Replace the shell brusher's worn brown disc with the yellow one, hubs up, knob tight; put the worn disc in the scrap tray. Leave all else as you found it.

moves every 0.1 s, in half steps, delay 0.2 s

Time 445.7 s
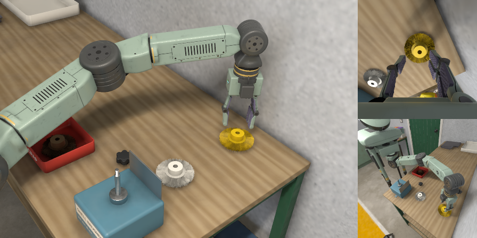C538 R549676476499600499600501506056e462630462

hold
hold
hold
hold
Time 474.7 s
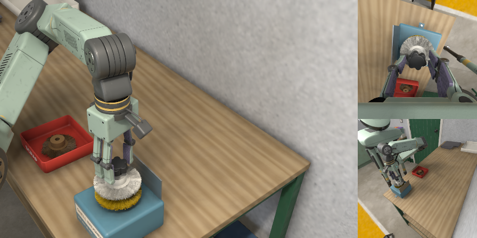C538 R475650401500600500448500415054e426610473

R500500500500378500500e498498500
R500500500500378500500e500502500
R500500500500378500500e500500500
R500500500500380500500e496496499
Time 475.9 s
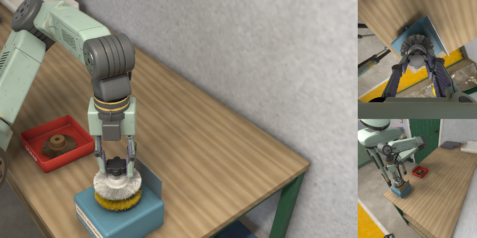C538 R475650401500600500600500506041e424608473

R500500500500508500495
R500500500500548500500
R500500500500594500500e554562516
R502500500500616500500e557564512
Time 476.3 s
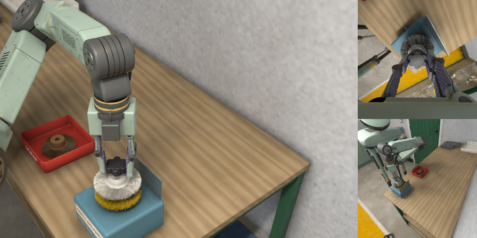C538 R475650401500600500600500500041e424608473

R502500500500620500500e536540504
R502500500500622500500e516518501
R504500501500618500500e508508499
R504500499500622500500e502498498
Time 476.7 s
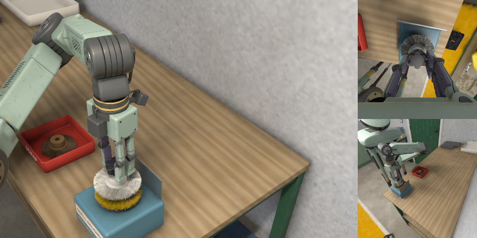C538 R475650401500600500568500427041e433619475

R504500499500622500500e500496500
R504500499500622498500e500498500
R505500497500622498500e500498500
R505500497498624500500e498496498
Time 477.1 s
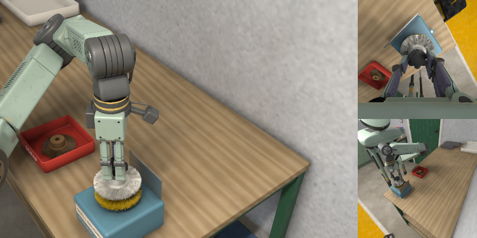C538 R475650402499600500489500401041e434620476

R505500495498624500500e498496498
R503500494498620500500e500500500
R503500494498620500500e498498500
R503500494498620500500e500498500
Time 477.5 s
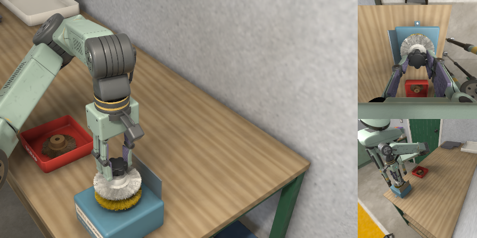C538 R475650402499600501416500446041e434620475

R501500492498622500500e502500500
R501500492498622500500e506504499
R501500492498622502500e500498498
R499500494498624502500e498498500
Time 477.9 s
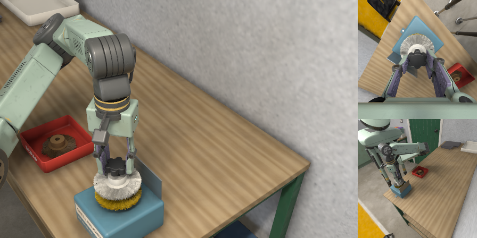C538 R475650402500600501404500528040e434620476

R499500494498622502500e504502499
R499500494500622502500e500498500
R497500493500622502500e500498500
R497500495500622500500e502502500
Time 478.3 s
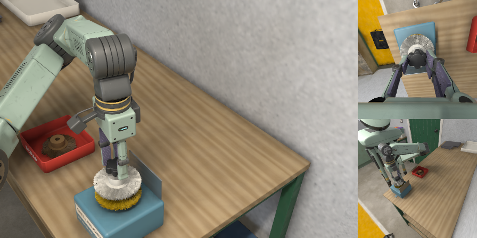C538 R476650402500600500461500592041e434620475

R497500495500614500500e502502500
R496500497500572502500
R498500498500528502500e500500502
hold
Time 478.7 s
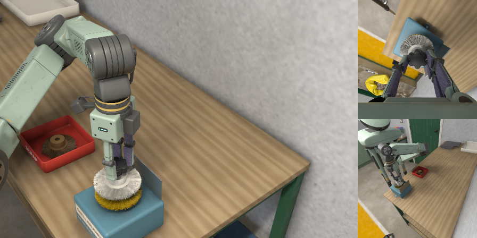C538 R476650401500600500540500592041e435620475

hold
R498500498500500500513
hold
hold
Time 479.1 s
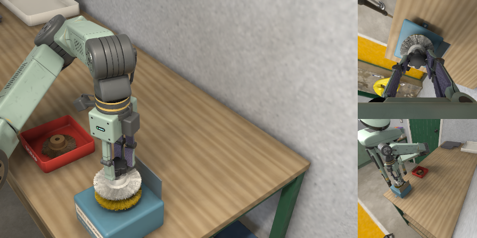C538 R476650401500600500545500589041e435620475

hold
R500500500500492502500
R500500500500450500500
R500500500500406500500e447440491
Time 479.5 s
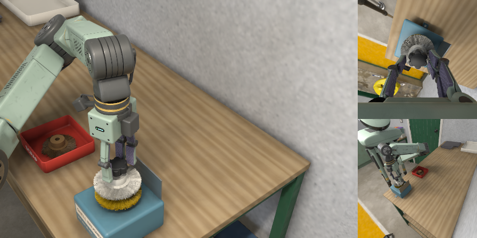C538 R476650401500600500545500589054e435620475

R498500502500384500500e449446491
R500498502500378500500e473472493
R500500500500380500500e490490498
R500500500500378500500e500500502
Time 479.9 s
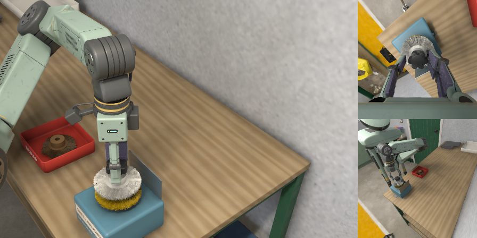C538 R475650401500600500482500598054e427611474

R500500500500380500500e500502502
R500500500500380500500e504506503
R500500500500378500500e500502502
R500500500500378498500e496496499
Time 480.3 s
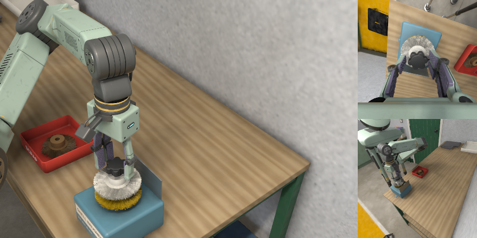C538 R475650401500600500413500549054e426610473

R500500500500378500500e500502500
R500500500500380500500e500502500
R500500500500378500500e496496499
R500500500500382500500e498498500
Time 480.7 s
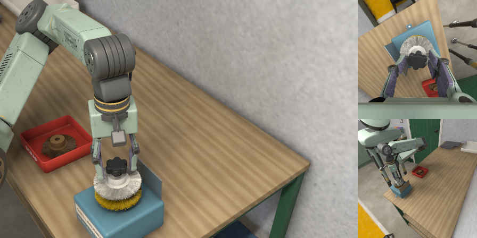C538 R475650401500600500407500463054e426610474

R500500500500382500500e500500500
R502500500500378500500e504506503
R500500500500380500500e502502500
R500500500500380500500e498498500
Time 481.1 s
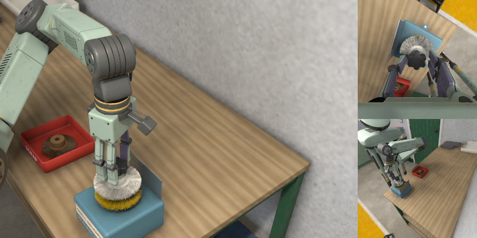C538 R475650401500600500457500410054e426610473

R500500500500380500500e498498500
R500500500500380500500e500500500
R500500500500380500500e498498500
R500500500500380500500e498498500
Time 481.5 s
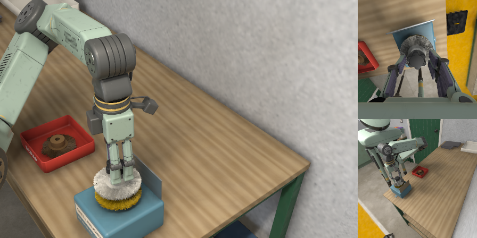C538 R475650401500600500552500414054e425610473

R500500500500380500500e500500500
R500500500500388500483e485482493
R500500500500430500500
R498500500500470500500
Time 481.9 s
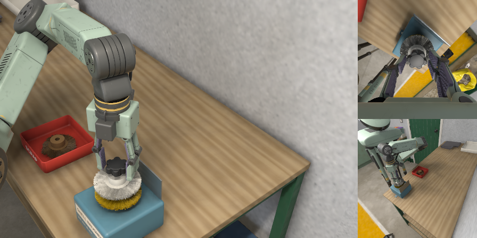C538 R476650401500600500597500474054e425610473

hold
hold
hold
R500500500500510500495
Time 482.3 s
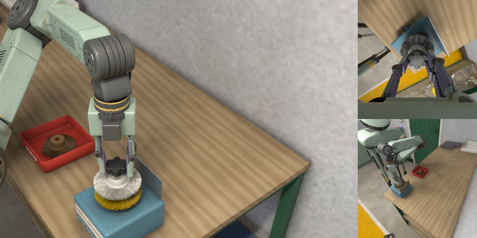C538 R475650401500600500600500506041e422606472

R500500500500550500500
R500500500500594500500e556562518
R502500500500614500500
R502500500500618500500e549554509
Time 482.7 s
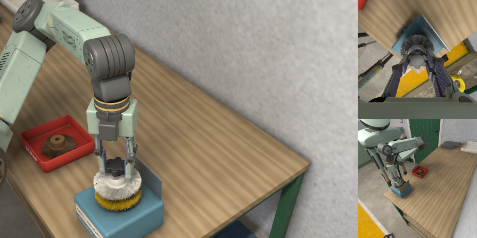C538 R475650401500600500600500491041e424609473

R502500500500622500500e522524502
R502500498500622500500e504502499
R504500499500620500500e498496500
R504500499500620500500e500498500
